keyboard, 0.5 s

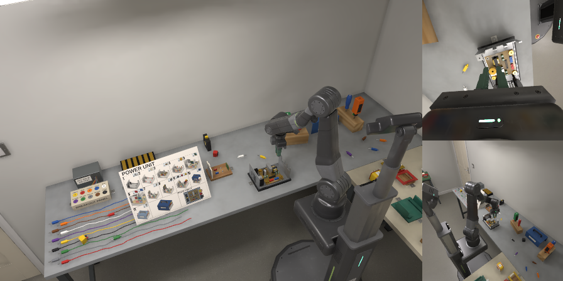R 271 1314 1314, 1 100 0, 14 0 -99, 17. Base. Camera 1470, -5 67 74, 100 8 0

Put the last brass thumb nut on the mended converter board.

> a10 f3 w15 q52 x17
